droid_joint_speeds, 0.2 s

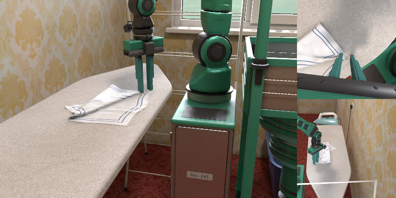R joints -21 -4 23 145 -1 41 -91, 458 140 859, -3 -4 -100, -70 -71 5, 25. Camera 172 1146 1171, 25 -91 -32, -96 -26 0

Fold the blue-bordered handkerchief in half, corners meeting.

[0.05, -0.32, -0.08, -0.09, -0.16, 0.39, 0.01, 0.53]
